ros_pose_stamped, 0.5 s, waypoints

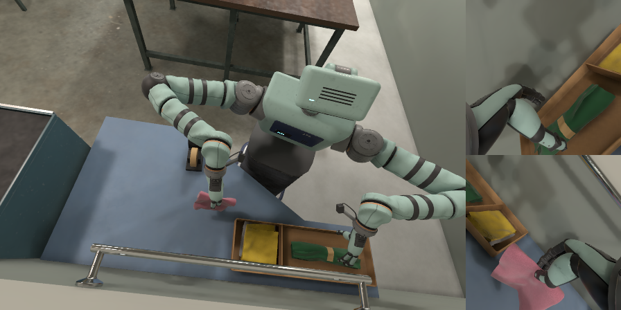R 489 -177 187, 0 0 -100, 94 34 0, 1, tips 11 34 103, 18 48 104, 4 48 105. L 461 274 142, 0 0 -100, -96 -27 0, 74, tips 13 4 104, 18 -82 106, 4 -83 105. Base. Camera 658 -135 875, -44 -7 -90, -37 92 11
right_pose: {position: {x: 0.4890, y: -0.1775, z: 0.1872}, orientation: {x: 0.574, y: 0.819, z: -0.001, w: 0.001}}
right_gripper: {position: 0.0010}
right_thumb: {thumb_x: 0.0114, thumb_y: 0.0345, thumb_z: 0.1027}
right_index: {index_x: 0.0175, index_y: 0.0479, index_z: 0.1039}
right_middle: {middle_x: 0.0036, middle_y: 0.0484, middle_z: 0.1046}
left_pose: {position: {x: 0.4613, y: 0.2738, z: 0.1420}, orientation: {x: 0.796, y: -0.605, z: -0.001, w: 0.001}}
left_gripper: {position: 0.0740}
left_thumb: {thumb_x: 0.0127, thumb_y: 0.0041, thumb_z: 0.1044}
left_index: {index_x: 0.0183, index_y: -0.0823, index_z: 0.1055}
left_middle: {middle_x: 0.0037, middle_y: -0.0826, middle_z: 0.1054}
base: {forward: 0.0000, left: 0.0000, turn_left: 0.000}

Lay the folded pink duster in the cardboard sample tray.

right_pose: {position: {x: 0.4093, y: -0.0219, z: 0.1651}, orientation: {x: 0.604, y: 0.793, z: -0.065, w: -0.050}}
right_gripper: {position: 0.0000}
right_thumb: {thumb_x: 0.0145, thumb_y: 0.0452, thumb_z: 0.0986}
right_index: {index_x: 0.0175, index_y: 0.0417, index_z: 0.1018}
right_middle: {middle_x: 0.0039, middle_y: 0.0441, middle_z: 0.1025}
left_pose: {position: {x: 0.4613, y: 0.2749, z: 0.1417}, orientation: {x: 0.796, y: -0.605, z: -0.001, w: 0.001}}
left_gripper: {position: 0.0741}
left_thumb: {thumb_x: 0.0132, thumb_y: 0.0036, thumb_z: 0.1045}
left_index: {index_x: 0.0182, index_y: -0.0823, index_z: 0.1055}
left_middle: {middle_x: 0.0039, middle_y: -0.0830, middle_z: 0.1054}
base: {forward: 0.0001, left: 0.0002, turn_left: 0.000}
